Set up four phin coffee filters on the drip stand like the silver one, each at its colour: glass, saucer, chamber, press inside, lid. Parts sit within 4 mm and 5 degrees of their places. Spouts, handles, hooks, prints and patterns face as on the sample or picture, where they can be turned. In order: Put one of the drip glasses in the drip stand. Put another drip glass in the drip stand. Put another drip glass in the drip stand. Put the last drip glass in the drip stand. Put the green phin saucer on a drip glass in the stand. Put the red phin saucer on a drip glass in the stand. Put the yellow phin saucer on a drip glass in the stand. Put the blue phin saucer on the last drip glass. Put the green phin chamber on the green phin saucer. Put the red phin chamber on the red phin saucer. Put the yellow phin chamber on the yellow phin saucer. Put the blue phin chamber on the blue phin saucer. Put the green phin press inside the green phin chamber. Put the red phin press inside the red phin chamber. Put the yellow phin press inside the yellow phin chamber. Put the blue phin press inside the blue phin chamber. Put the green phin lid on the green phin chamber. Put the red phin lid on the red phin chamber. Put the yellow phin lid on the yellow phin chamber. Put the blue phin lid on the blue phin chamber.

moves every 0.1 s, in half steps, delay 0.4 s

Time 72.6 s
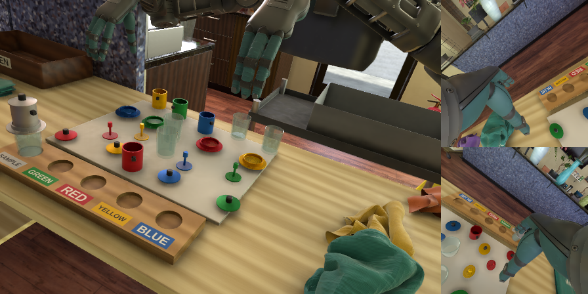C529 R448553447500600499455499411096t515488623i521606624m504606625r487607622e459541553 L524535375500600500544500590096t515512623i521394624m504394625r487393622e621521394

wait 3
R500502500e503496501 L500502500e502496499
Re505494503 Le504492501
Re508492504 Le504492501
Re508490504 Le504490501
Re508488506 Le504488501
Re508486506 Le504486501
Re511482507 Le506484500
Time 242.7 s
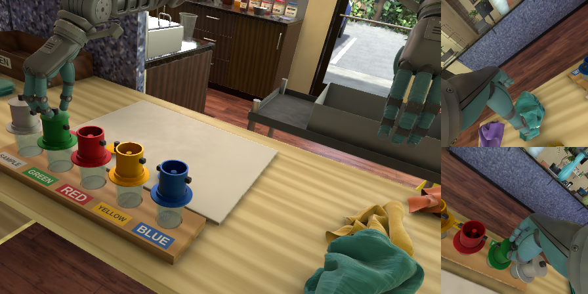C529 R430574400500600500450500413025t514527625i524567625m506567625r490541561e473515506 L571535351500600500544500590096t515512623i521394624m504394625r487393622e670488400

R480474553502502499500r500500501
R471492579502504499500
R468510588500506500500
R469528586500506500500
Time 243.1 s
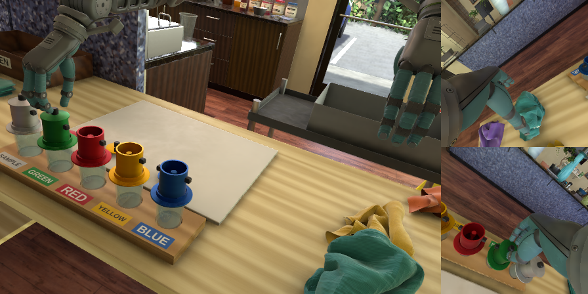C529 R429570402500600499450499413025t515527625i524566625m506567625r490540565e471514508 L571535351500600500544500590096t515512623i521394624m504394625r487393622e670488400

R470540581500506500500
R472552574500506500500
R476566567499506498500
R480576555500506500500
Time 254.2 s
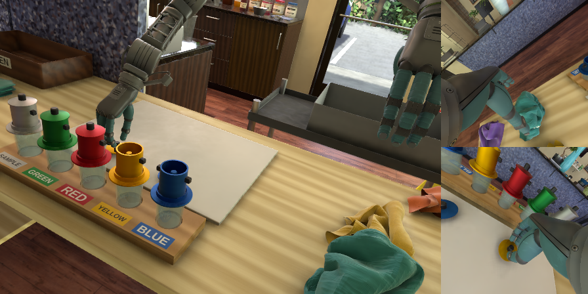C529 R453606431500600500447500415024t515527624i524567625m506567625r490540566e482526535 L571535351500600500544500590096t515512623i521394624m504394625r487393622e670488400

Rt500504500i500495500m500495500
hold
Ri500495500m500495500
Rt500503500i500495500m500495500
Rt500503500i500495500m500495500
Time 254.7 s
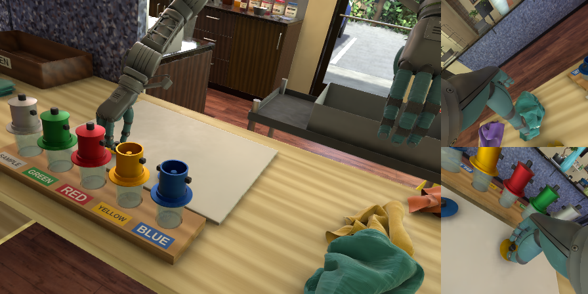C529 R452607430500600500447500415022t515528624i524565625m506565625r490540566e482526535 L571535351500600500544500590096t515512623i521394624m504394625r487393622e670488400

Rt500503500i500495500m500495500
Rt500504500i500494500m500495500
Rt500499500i500494500m500500499
Rt500501499i499499499m500498499
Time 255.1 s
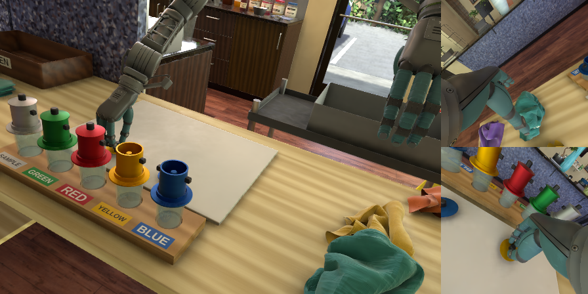C529 R452607430500600500447500415011t515532624i524559626m506559625r490540566e482526535 L571535351500600500544500590096t515512623i521394624m504394625r487393622e670488400

Rt500508498i499498498m500496498r500500499
Rt501513496i499497498m500495498r500500497
Rt501512497
Rt501510497r500500497
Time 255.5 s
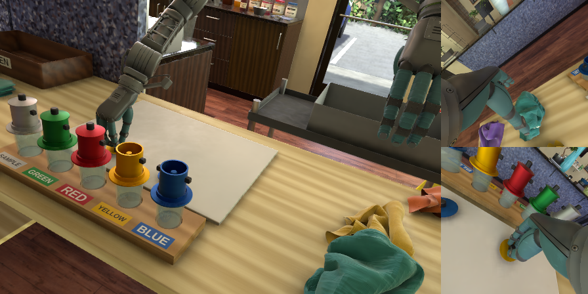C529 R452607430500600500447500415009t515531624i524554626m506557625r490540566e482526535 L571535351500600500544500590096t515512623i521394624m504394625r487393622e670488400

Ri499495498m499495498r500500497
R500494500
R500480500t500510497r500500497
R500460500
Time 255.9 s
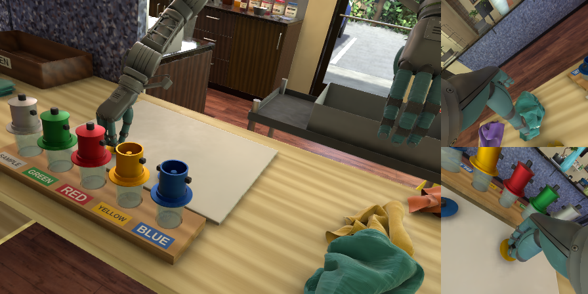C529 R452607430500600500447500415007t516534624i524555625m507556625r490540563e482526535 L571535351500600500544500590096t515512623i521394624m504394625r487393622e670488400

R502434493500498500500t500509497r500501497
R506414481e470476506
R512408465500496500500
R519412449500494500500r500501499
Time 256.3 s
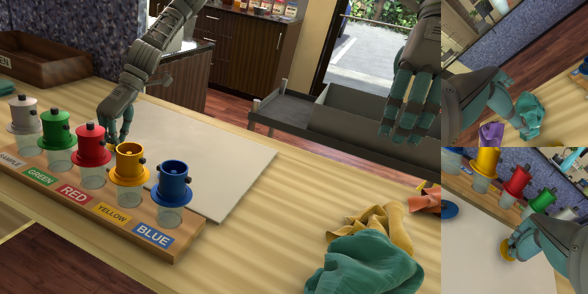C529 R453603431500600500447500415006t515534624i524555625m506556625r490540559e481525536 L571535351500600500544500590096t515512623i521394624m504394625r487393622e670488400

R527420434
R530430425502496499500
R529440417500494500500r500501499
R532448412500494500500
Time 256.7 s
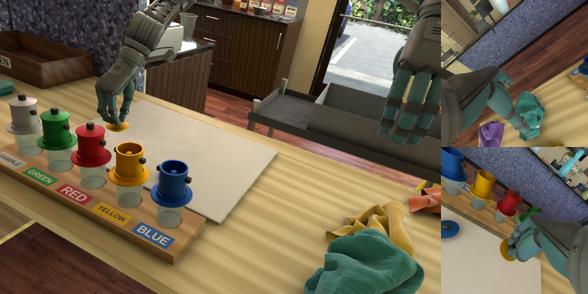C529 R455584424500600500449499414006t515534624i524555625m506556625r490541557e476521535 L571535352500600500544500590096t515512623i521394624m504394625r487393622e670488400

R535458408500494500500
R537468406500494500500
R536480404
R537490406500496500500
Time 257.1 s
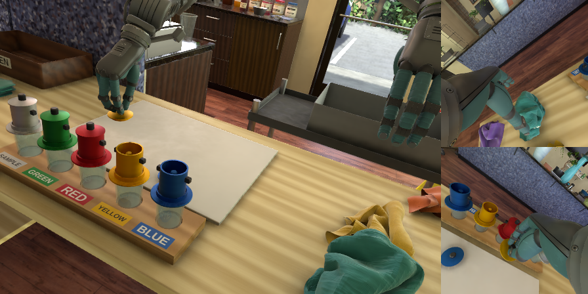C529 R462570406500600500453500412006t515534624i524555625m506556625r490542556e477522519 L571535352500600500544500590096t515512623i521394624m504394625r487393622e670488400

R531510422498496501500
R522526444t500511497m500494498
R512528471t501513496i498494498m500494497
R503518491m500493497
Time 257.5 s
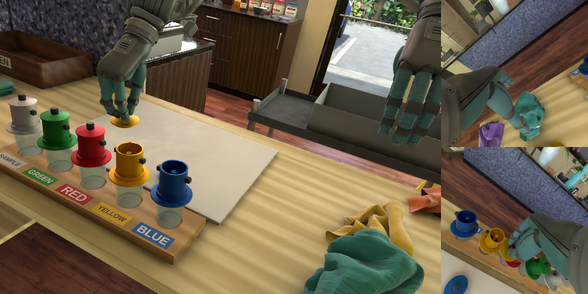C529 R470566385500600501456501410006t515534624i524555625m506556625r490543556e483521498 L571535351500600500544500590096t515512623i521394624m504394625r487393622e670488400

R498508501
hold
hold
R500500500
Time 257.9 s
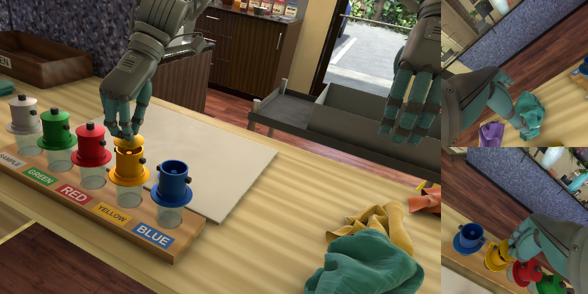C529 R473570378500600500457500410006t515535624i524555625m506556625r490543556e487520491 L571535351500600500544500590096t515512623i521394624m504394625r487393622e670488400

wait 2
R503504501
R505510503
R505514503
R501514502
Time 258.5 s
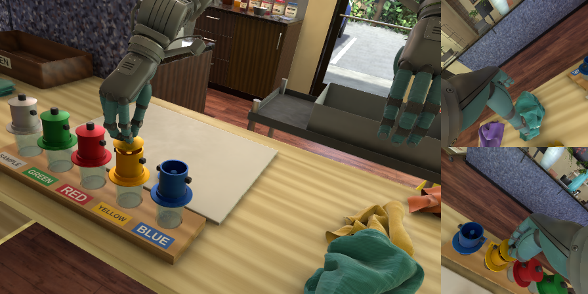C529 R473571378500600500457500410006t515535624i524555625m506556625r490543556e487521491 L571535351500600500544500590096t515512623i521394624m504394625r487393622e670488400

R500508500
R500504500
hold
hold
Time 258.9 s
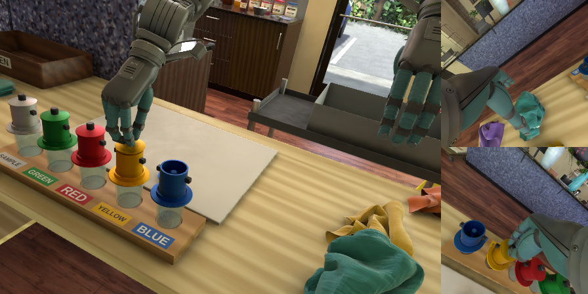C529 R473573378500600500456500410006t515535624i524555625m506556625r490543556e488521492 L571535351500600500544500590096t515512623i521394624m504394625r487393622e670488400

hold
Rt500507498i499497499m500497498
Rt500499500i500499500m500499500
Rt500498500i500502500m500502500
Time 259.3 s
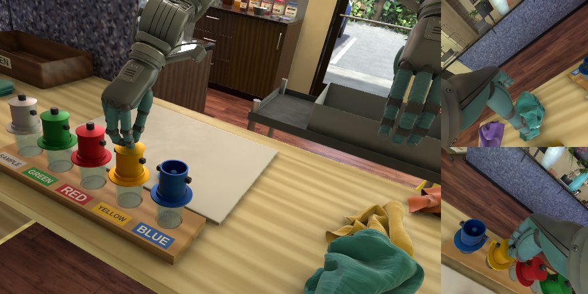C529 R473574378500600500457500410006t515534624i524555625m506556625r490543556e488521491 L571535351500600500544500590096t515512623i521394624m504394625r487393622e670488400

Rt500496500i500504500m500504500
Rt500493500i500512500m500511500r500499502
Ri500512500m500511500r500499505
Rt500497500i500507500m500506500r500497506
Rr500498506
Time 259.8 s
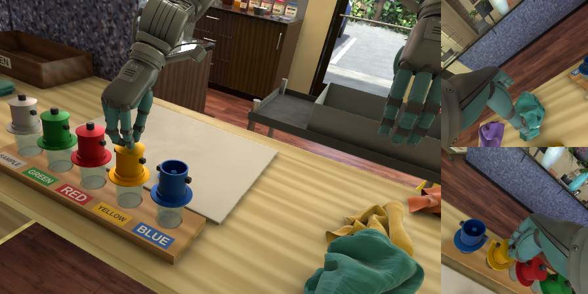C529 R473574378500600500457500410010t515532624i524556625m506557625r490543556e488521492 L571535351500600500544500590096t515512623i521394624m504394625r487393622e670488400

R500490500t500501500i500499500r500499505
R500472500500498500500
R510464518
R529470549502498499500r500500501e480510549
